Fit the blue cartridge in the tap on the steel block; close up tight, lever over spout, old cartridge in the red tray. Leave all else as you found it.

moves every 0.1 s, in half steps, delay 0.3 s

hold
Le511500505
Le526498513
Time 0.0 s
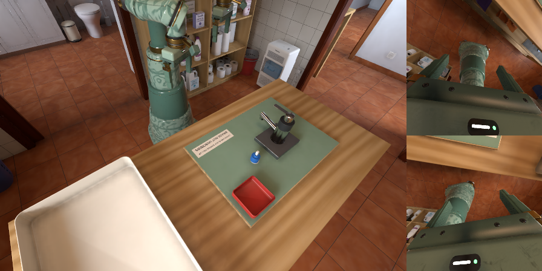C551 R482607403501600500448500415110e434557458 L526602485500600500449500414110e490557548

Le533498516
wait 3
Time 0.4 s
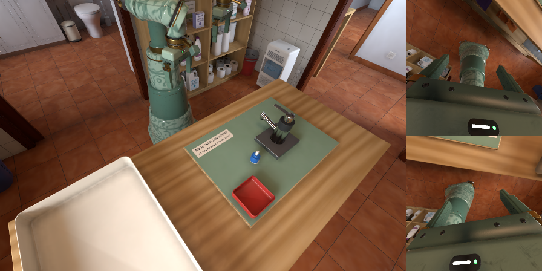C551 R482607403501600500448500415110e434557458 L526602485501600500449500414110e495556550

hold
Re488502491
Re475502477
Re473502475
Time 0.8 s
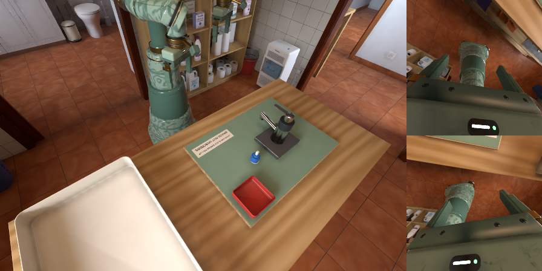C551 R482607403501600500448500415110e434557458 L526602485500600500449500414110e496556550

hold
hold
hold
hold
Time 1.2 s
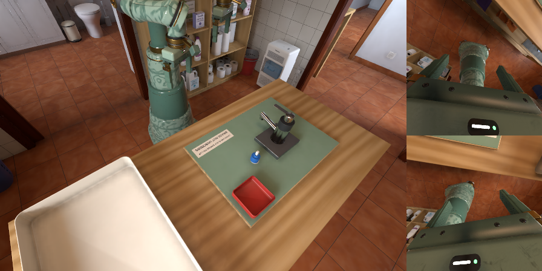C551 R482607403501600500448500415110e430558454 L526603485500600500449500414110e496556550

B502498496
B505495487
R499500498 B509491477
B513488468
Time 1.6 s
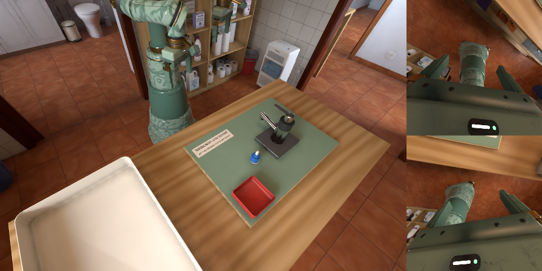C551 R482607403501600500448500415110e430558454 L526602485500600500448500414110e496556550

B517484460
B520480452
B522478445
B524476438
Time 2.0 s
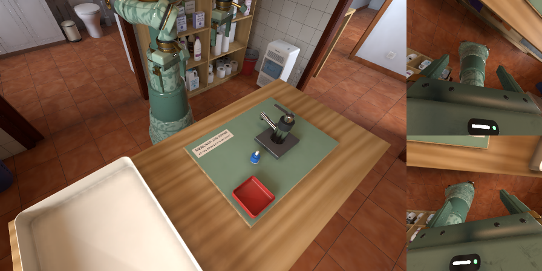C551 R473607393501600500440500420110e426558448 L524602470500600500440500420110e501556537

B526473433
B528471430
B529470427
B529470426
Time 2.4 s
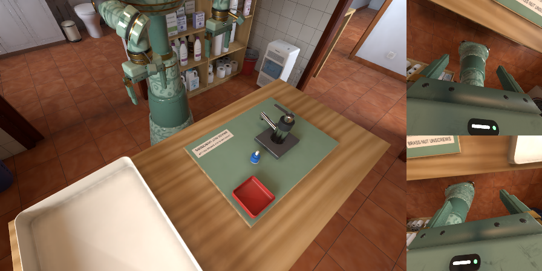C551 R452607375501600500426500433110e416558438 L517602441500600500426500432110e506556511

B529470426
B528471429
L499498504 B527472431
B526473435
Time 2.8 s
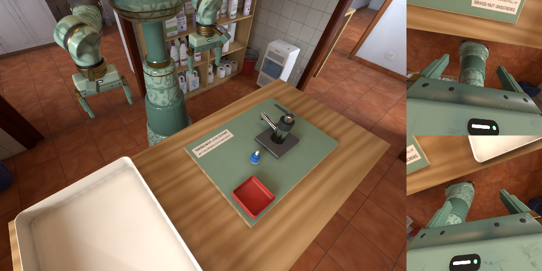C551 R423607358500600500413500451110e402558428 L501603407500600500413500451110e507556479

B524475440
B522479446
B519482453
B516485462
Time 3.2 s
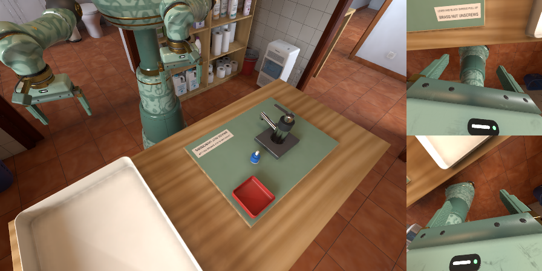C551 R395607349500600500405500470110e388558422 L481603382500600500405500469110e501556451

B512488471
B508492479
B504496489
hold
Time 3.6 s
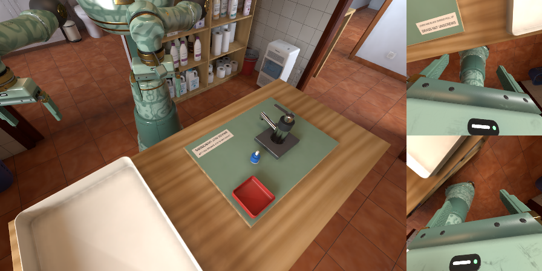C551 R377607346500600500402500482110e379558419 L467603368500600500402500481110e495556435

hold
hold
hold
hold
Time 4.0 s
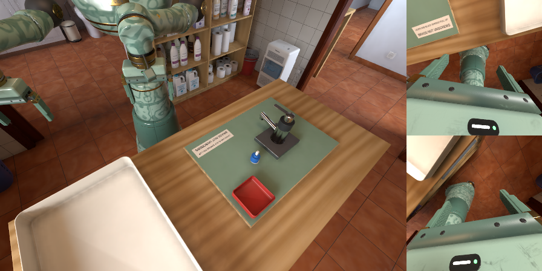C551 R374607346500600499401500484110e378558419 L464602367500600500401500483110e494556432

hold
hold
hold
R500502500
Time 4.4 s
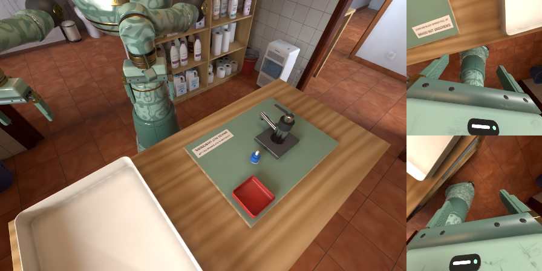C551 R374607346500600499401500484110e378558419 L464602367500600500401500483110e494556432

R500510500e500510500 L500498500e496510501
R500520500e500522500 Le489522501
R500526502e500530500 Le485530501
R500528500e498530500 Le482530500
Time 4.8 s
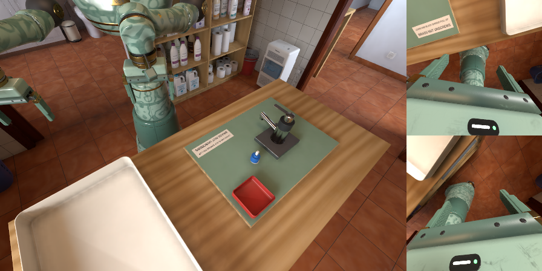C551 R374608346500600499401500484110e378559419 L464602367500600500401500483110e494557432

R500526500e498528500 Le481528501
R500520500e500522500 L500500500e485522501
R500512500e500514500 Le490514500
hold
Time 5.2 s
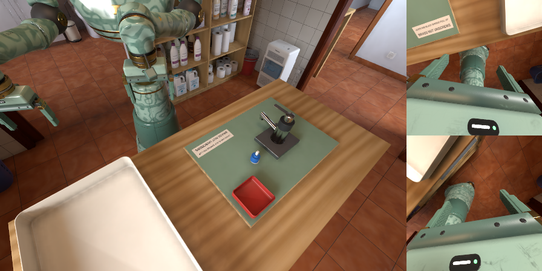C551 R374614346500600499401500484110e378565419 L464602367500600500401500483110e490563433

hold
hold
hold
hold
L505500497500502500500
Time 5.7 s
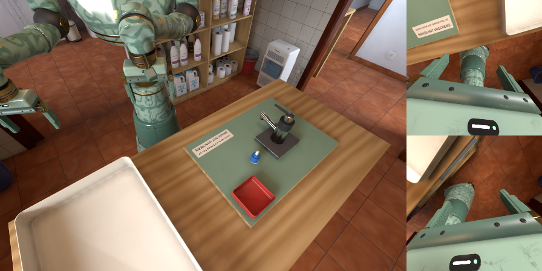C551 R374616346500600499401500484110e378567419 L464602367500600500401500483110e489565433

L517500490499504498500e523498489
L529498483497506495500e542496480
L543496476497510495500e558490473
L559496469498512493500e572484466
L576492467498512491500e586476462
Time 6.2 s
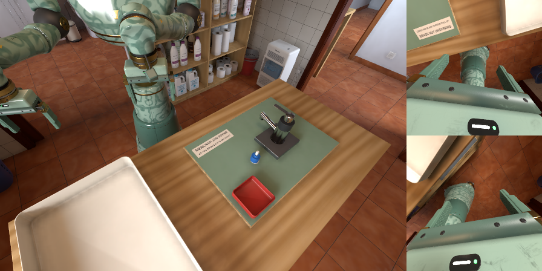C551 R374616346500600499401500484110e378567419 L466602366501600499401501484110e491565431

L595486466500512490500e599466459
L612480466503510488500e609452459
L629470468505504489500e614436463
L645458472505498489500e619422470
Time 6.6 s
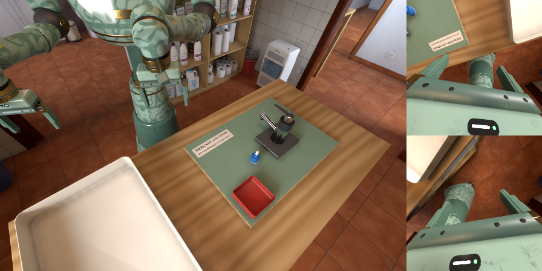C551 R374616346500600499401500484110e378567419 L481601358508600497400507494110e512559422

L657448481507494489500e618410482
L667434492506488491500e613400495
L670422505506482493500e607392510
L664414520505476497500e595392524
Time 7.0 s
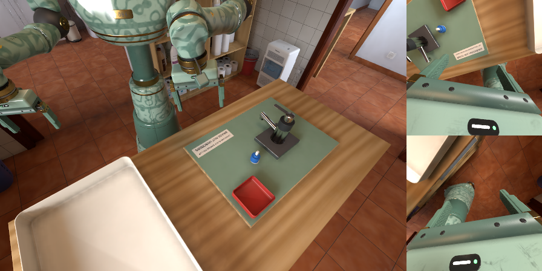C551 R374616346500600499401500484110e378567419 L511593352517599500401517496110e538543415

L657410533503470503500e583394539
L642408542500468506500e569400552
L630408551496466507500e557408560
L610416556494466509500e545420567
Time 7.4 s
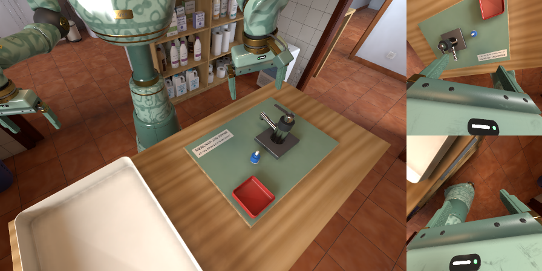C551 R374616346500600499401500484110e378567419 L548576354519598507404520482110e560519421

L591426558493468511500e533432566
L573436555491470512500e523448564
L558446547491476510500e515464555
L542458539492480508500e510474544
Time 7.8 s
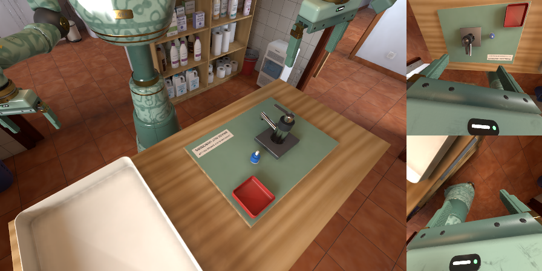C551 R374616346500600499401500484110e378567419 L575556365510599507411512457110e570501435

L528472530494486507500e506482534
L517484516497492505500e503486521
L507494506e500494506
Le500500502
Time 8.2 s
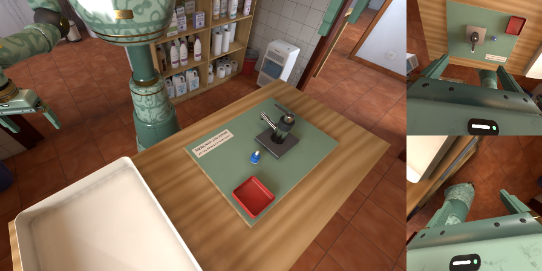C551 R374616346500600499401500484110e378567419 L586546375502600502418503442110e572495444

hold
hold
hold
R500502502 L498502501
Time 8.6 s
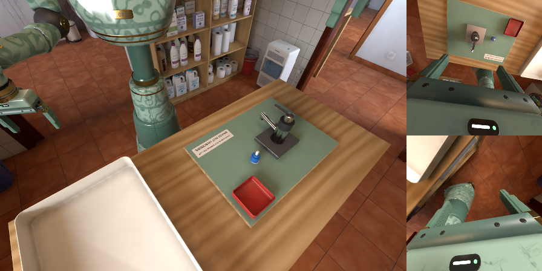C551 R374616346500600499401500484110e378567419 L588544377500600500421500439110e573493447

R500510502e500510502 L498510500e500514500
R500520500e498522500 L500518500e500526500
R500528500e498532500 L500528502e500534500
R500534500e500538500 L500534500e500540502
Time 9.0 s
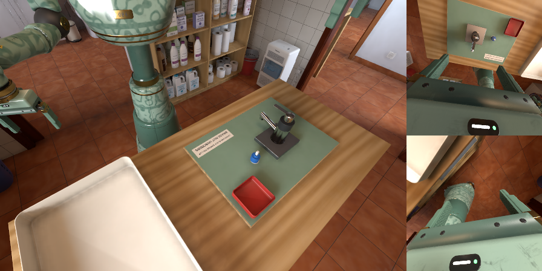C551 R374616346500600499401500484110e378567419 L588545377500600500421500439110e573493447

R500542502e502542500 L500542500e500544500
R500550502e504542501 L500550500e500546500
R500550500e504540499 L500550502e500546502
R500542500e502540499 L500542500e500542502
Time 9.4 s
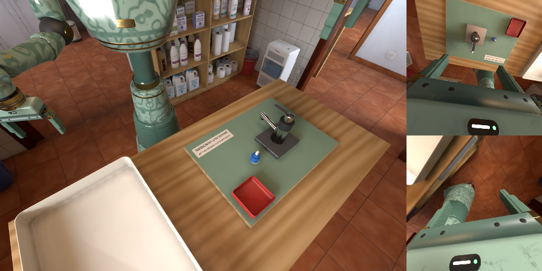C551 R374625346500600499401500484110e378576419 L588553377500600500421500439110e573503447

R500542500e502540500 L500542500e500542500
R500540500e500540500 L498538500e500542500
R500538500e500540500 L498538501e500542500
R500536500e498540500 L500538502e500540500
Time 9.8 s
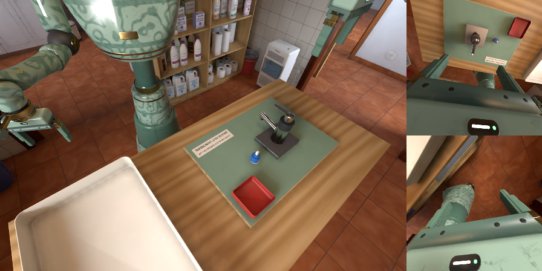C551 R374636346500600499401500484110e379585419 L588564377500600500421500439110e573513447

R500540502e500540500 L500540500e500540500
R500540502e500540500 L500538500e500540500
R500536500e500540500 L500536500e500538500
R500538500e500540498 L500540500e502538500
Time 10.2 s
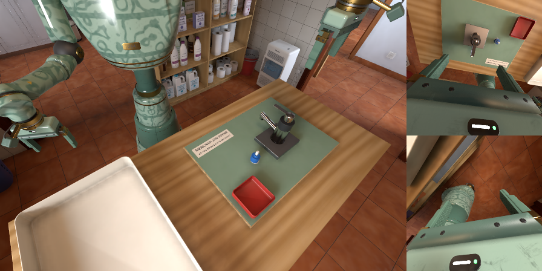C551 R374644346500600499401500484110e379594419 L588573377500600500420500439110e573522447

R500540500e500540500 L500540502e502540500
R500538500e500540500 L500538502e502540500
R500540502e500540500 L500540500e500540500
R500540502e500540500 L500538500e500538500
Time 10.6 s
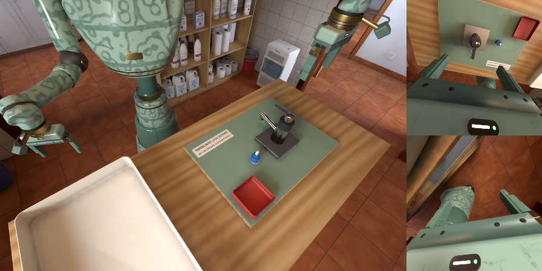C551 R374653346500600499401500484110e379603419 L588582377500600500420500439110e573531447

R500536500e498540500 L500534500e502538500
R500536500e499540498 L498536500e502540500
R498538500e500540498 L498540500e502540500
R498540501e500540500 L500540502e502538500
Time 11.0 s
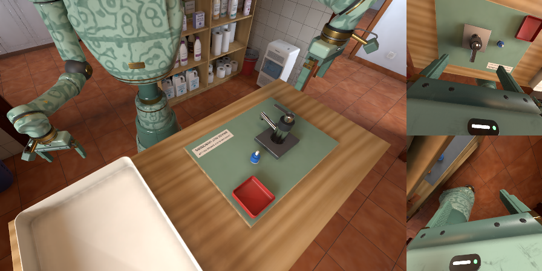C551 R374662347500600500401500484110e379612419 L588590377500600500420500439110e573540447

R500538500e500540500 L500536502e502538500
R500536500e500540498 L500536500e502538500
R500538500e500540498 L500540500e502538500
R500540500e500540500 L500540500e502538500
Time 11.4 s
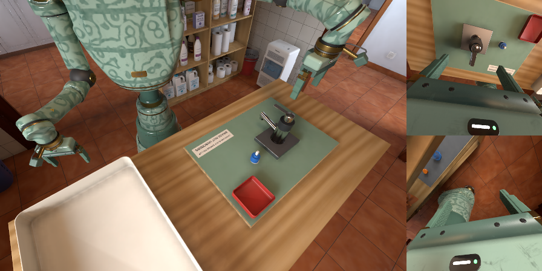C551 R374671347500600499401500484110e379620419 L588599377500600500420500439110e574548447

R500538502e500540500 L500536502e502536500
R500534502e498540500 L500534502e502536500
R500528500e494540499 L500528502e502536500
R500520500e492534498 L500520500e502528500
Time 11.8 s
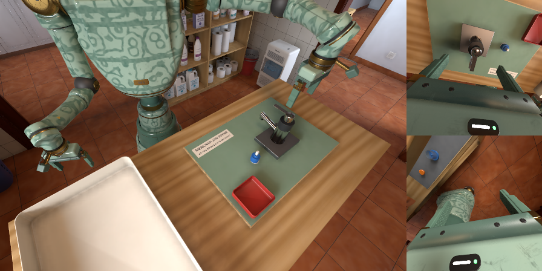C551 R374679346500600499401500484110e379629419 L588608377500600500420500439110e574556447

R498512500e496520499 L500510500e502516500
hold
R500500500
hold
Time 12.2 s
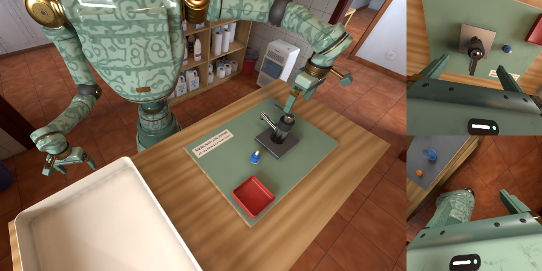C551 R374684346500600499401500484110e378637419 L588612377500600500421500439110e574563447

hold
hold
L497522497500498500460
L494544492498498500460
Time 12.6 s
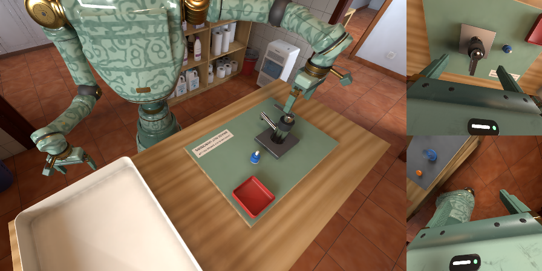C551 R374684346500600499401500484110e378636419 L588612377500600500420500439110e574562447

L496558493498500500461
L497562495
L498552500
L500536500
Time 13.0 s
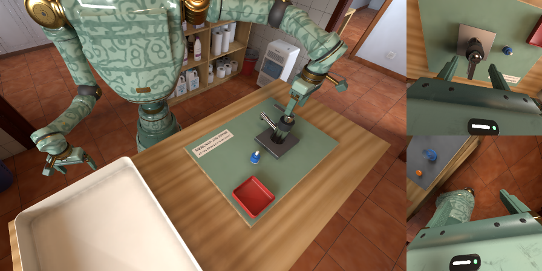C551 R374684346500600499401500484110e378636419 L588621375500600500421500439057e574564447

L500518500500500500500
L498506501
L500500502
L500498502500500500460
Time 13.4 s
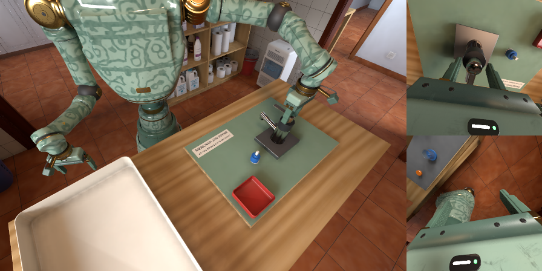C551 R374684346500600499401500484110e378636419 L588629375500600500421500439057e574567446

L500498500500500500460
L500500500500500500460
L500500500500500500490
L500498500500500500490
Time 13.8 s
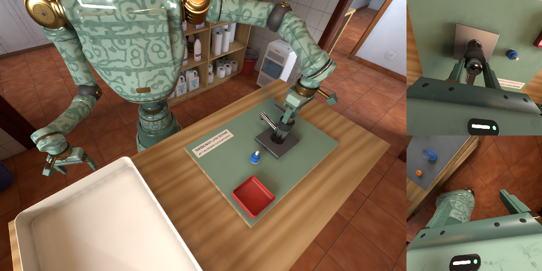C551 R374684346500600499401500484110e378636419 L587629375500600500421500439033e574566446

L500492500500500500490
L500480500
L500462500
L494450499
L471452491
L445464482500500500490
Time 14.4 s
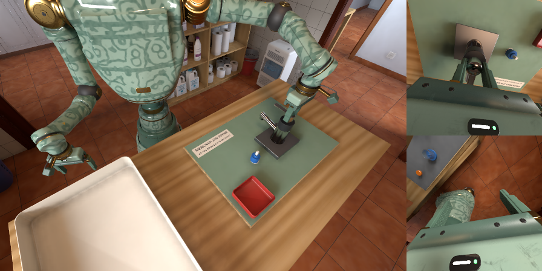C551 R374684346500600499401500484110e378636419 L587626375500600500421500439033e574565446

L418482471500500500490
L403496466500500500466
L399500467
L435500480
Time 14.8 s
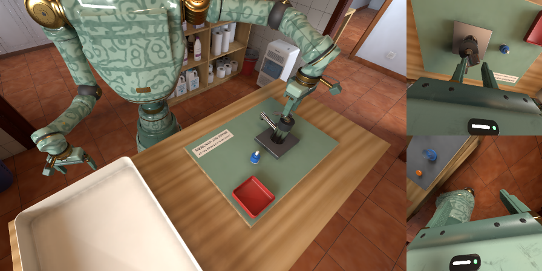C551 R374684346500600499401500484110e378636419 L579617372500600499421500439027e574566444

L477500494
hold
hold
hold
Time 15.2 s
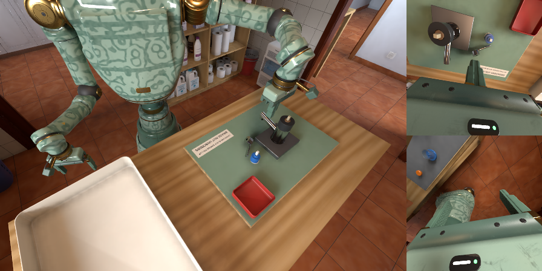C551 R374684346500600500401500484110e378636419 L562617367501600500421500439000e573569438

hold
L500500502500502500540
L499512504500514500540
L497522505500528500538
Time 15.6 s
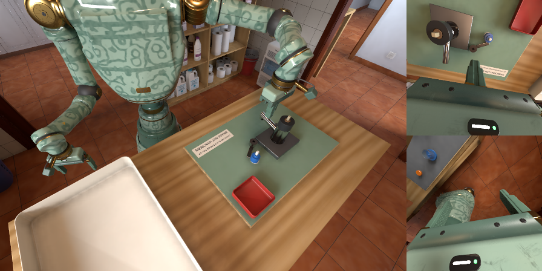C551 R374684346500600499401500484110e378636419 L562617367500600500421500439000e573569438

L497526505500534500500
L497526505500536500500
L497528505500536500500
L495528505500536500500
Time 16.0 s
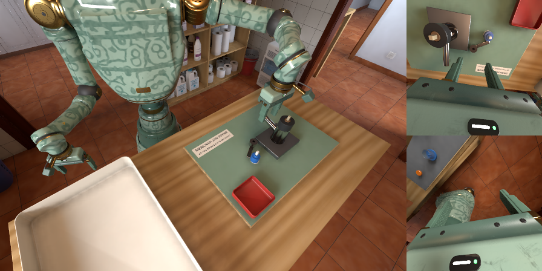C551 R374684346500600499401500484110e378636419 L562621367500600500413500451050e573570439

L497526505500534500500
L497526505500534500500
L497528505500534500500
L497528505500536500500
